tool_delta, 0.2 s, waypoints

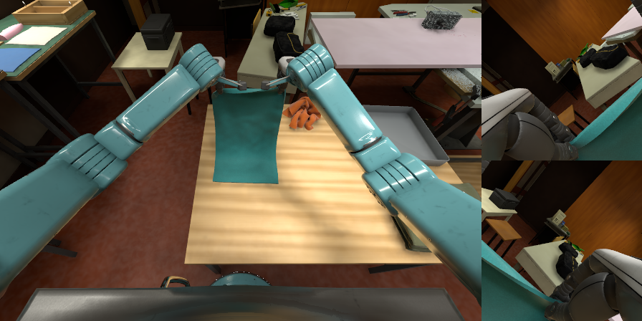R 127 363 537, 0 95 32, 1 -32 95, 0, tips 17 37 125, 21 51 126, 4 48 126. L -65 364 537, 0 95 32, -1 32 -95, 0, tips 16 -36 125, 22 -49 125, 6 -49 125. Base. Head 0 55. Camera 1353, 0 82 57, 100 0 0

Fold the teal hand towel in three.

R500510503500500500501t503536482i497476488m502486492 L499489505500500500500t503464482i496524487m499510495 E500500
